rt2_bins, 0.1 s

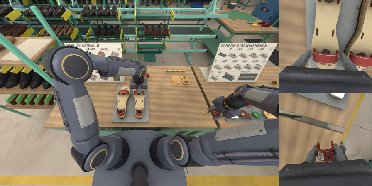R 259 -463 71, -1 0 -100, -93 -36 0, 48. L 429 5 59, 0 0 -100, 0 100 0, 88. Base. Head 0 56. Camera 43 -1 626, 56 0 -83, 0 -100 0

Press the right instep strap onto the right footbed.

0 128 128 128 128 128 128 167 128 128 128 128 128 128 50 128 128 128 128 128
